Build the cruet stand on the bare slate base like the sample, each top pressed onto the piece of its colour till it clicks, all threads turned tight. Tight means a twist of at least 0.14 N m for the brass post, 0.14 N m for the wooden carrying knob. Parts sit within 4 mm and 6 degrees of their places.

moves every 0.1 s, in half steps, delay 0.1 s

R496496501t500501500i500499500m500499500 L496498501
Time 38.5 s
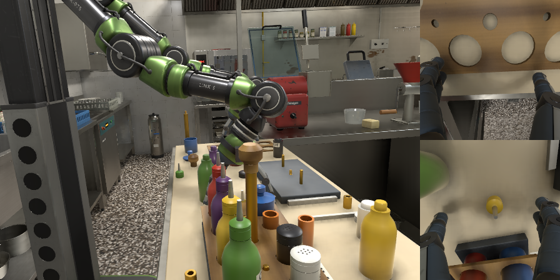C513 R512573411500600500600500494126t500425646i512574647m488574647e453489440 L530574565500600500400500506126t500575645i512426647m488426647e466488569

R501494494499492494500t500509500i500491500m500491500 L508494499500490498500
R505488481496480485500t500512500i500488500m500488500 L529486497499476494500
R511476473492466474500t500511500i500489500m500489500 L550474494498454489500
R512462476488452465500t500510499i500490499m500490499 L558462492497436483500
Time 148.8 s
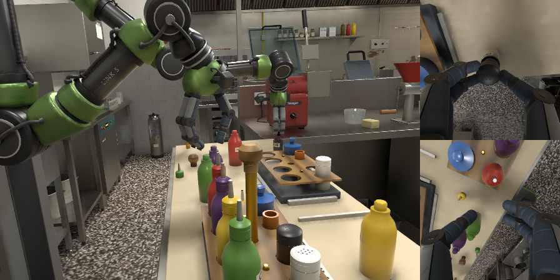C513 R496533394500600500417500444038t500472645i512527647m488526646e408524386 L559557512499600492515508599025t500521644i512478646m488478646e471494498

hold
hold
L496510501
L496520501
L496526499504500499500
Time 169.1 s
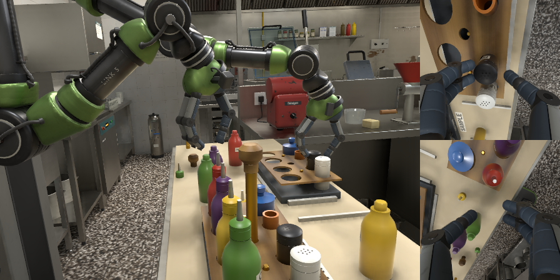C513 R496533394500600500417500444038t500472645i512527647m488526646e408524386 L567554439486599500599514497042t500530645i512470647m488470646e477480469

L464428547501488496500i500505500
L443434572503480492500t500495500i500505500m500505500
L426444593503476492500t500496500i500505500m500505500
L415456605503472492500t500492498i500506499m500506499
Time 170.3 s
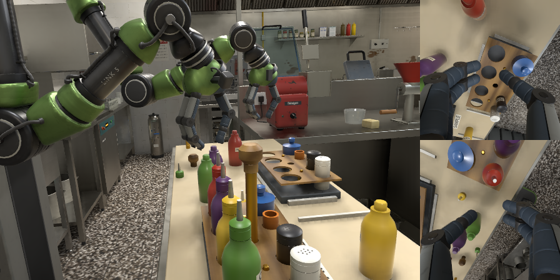C513 R496533394500600500417500444038t500472645i512527647m488526646e409524386 L533534483497600500592503539027t500523645i512478646m488478647e442515490

L411484617500468498500
L409482617502468498500
L410482615502468498500
L410482615502468498500
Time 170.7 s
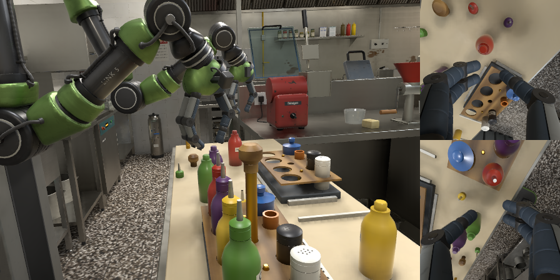C513 R496533394500600500417500444038t500472645i512527647m488526646e409524386 L519531502499600499584501554027t500523645i512478646m488478647e431519495

L410484615502468500500
L412484615502468500500
L412484615502468500500
L412484615502468500500
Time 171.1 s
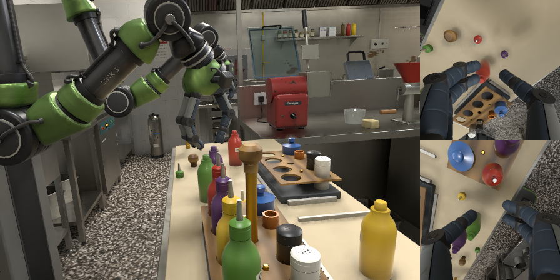C513 R496533394500600500417500444038t500472645i512527647m488526646e409524386 L507529518499600500575501567027t500523645i512478646m488478647e422522499

L410486615502468500500
L410488615502468500500
L410490613500468500500
L410492613500468500500
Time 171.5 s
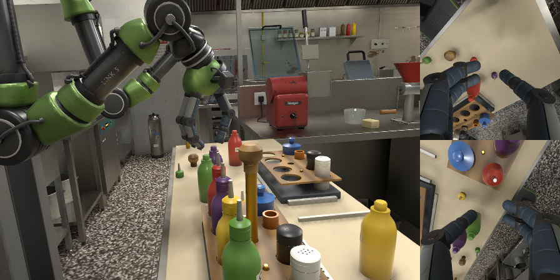C513 R496533394500600500417500444038t500472645i512527647m488526646e409524386 L494527536500600500562500579027t500523645i512478646m488478647e416523501

L410496615502468500500
L415504609502468500500
L423518597502472500500
L439534575502478500500
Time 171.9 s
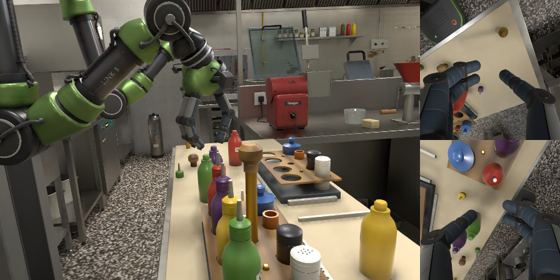C513 R496533394500600500417500444038t500472645i512527647m488526646e409524386 L480527554500600499547501588027t500523645i512478646m488478647e412523503

L459548548502486500500
L480546525
L490532509
L496516501
